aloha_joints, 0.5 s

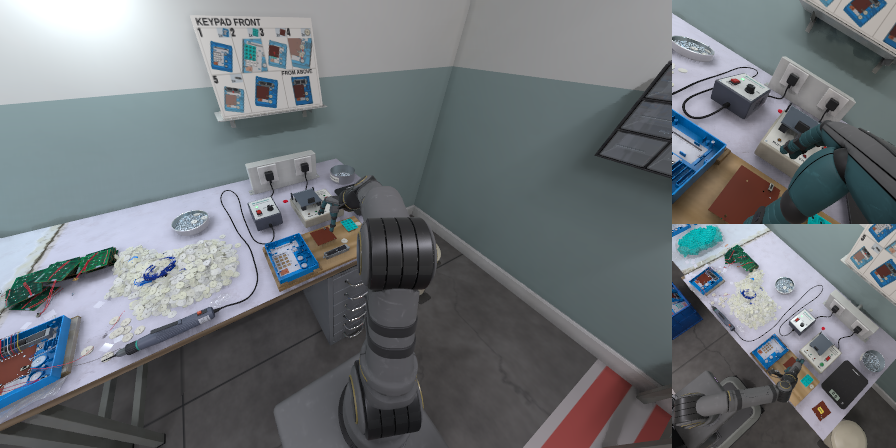R joints 22 13 -9 101 53 43 -55, 526 -130 105, 12 29 -95, 99 -4 11, 74, tips 13 -5 105, 18 80 107, 3 84 105. Torso joints 339. Base. Head -29 41. Camera 13 117 580, 66 -37 -66, -49 -87 0
[0.377, 0.234, -0.156, 1.767, 0.930, 0.754, -0.968, 0.92, 0.013, -0.005, 0.105, 0.018, 0.080, 0.107, 0.003, 0.084, 0.105, 0.339, 0.000, 0.000, 0.000, -0.507, 0.715]

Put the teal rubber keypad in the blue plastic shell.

[0.411, 0.511, -0.240, 1.437, 0.717, 0.766, -0.996, 0.88, 0.013, -0.001, 0.105, 0.017, 0.084, 0.106, 0.003, 0.081, 0.105, 0.339, 0.000, 0.000, 0.000, -0.506, 0.715]
